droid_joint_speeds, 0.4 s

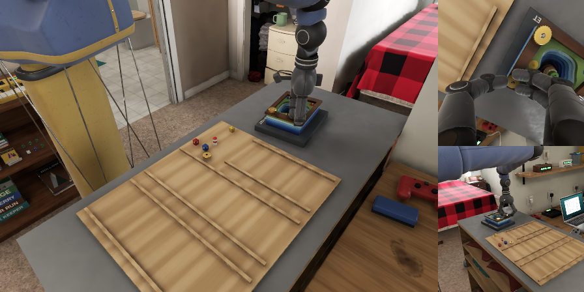R joints 93 11 -111 79 -70 7 54, 847 37 938, 1 0 -100, -25 97 0, 8, tips 0 -16 158, 15 11 159, -15 18 160. Torso joints 814. Camera 953 -728 1438, -35 69 -63, 91 42 -4

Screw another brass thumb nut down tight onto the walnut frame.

[-0.07, 0.01, 0.07, -0.03, -0.04, -0.07, 0.58, 1.00, 0.000, 0.000, 0.000, 0.000, 0.000, 0.000, 0.000, 0.000, 0.000, 0.026]
